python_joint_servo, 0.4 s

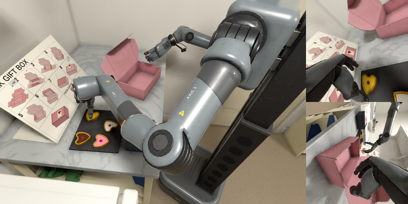R joints -6 31 -26 130 41 -49 -81, 501 -88 129, 78 10 -62, -13 99 -1, 34, tips 17 22 124, 26 73 125, 6 72 124, -15 73 121. L joints -3 64 -16 111 55 -46 -6, 523 373 78, 7 12 -99, -86 51 0, 84, tips 16 4 124, 28 -97 125, 6 -97 125, -17 -97 121. Torso joints 735. Base. Camera 33 660 646, 35 -61 -71, -84 -55 6
right.servo_j([-0.110, 0.544, -0.449, 2.262, 0.708, -0.852, -1.421])
right.gripper.move(0.034)
right.move_thumb(0.017, 0.022, 0.124)
right.move_index(0.026, 0.073, 0.125)
right.move_middle(0.006, 0.072, 0.124)
right.move_ring(-0.015, 0.073, 0.121)
left.servo_j([-0.058, 1.124, -0.273, 1.940, 0.962, -0.795, -0.112])
left.gripper.move(0.084)
left.move_thumb(0.016, 0.004, 0.124)
left.move_index(0.028, -0.097, 0.125)
left.move_middle(0.006, -0.097, 0.125)
left.move_ring(-0.017, -0.097, 0.121)
torso.move(0.735)
base.move(0.000, 0.000, 0.000)

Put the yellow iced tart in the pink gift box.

right.servo_j([-0.077, 0.629, -0.353, 2.324, 0.896, -0.958, -1.429])
right.gripper.move(0.046)
right.move_thumb(0.017, 0.015, 0.124)
right.move_index(0.026, 0.079, 0.125)
right.move_middle(0.006, 0.079, 0.125)
right.move_ring(-0.015, 0.079, 0.121)
left.move_thumb(0.016, 0.003, 0.124)
left.move_index(0.028, -0.096, 0.125)
base.move(0.000, 0.000, 0.001)
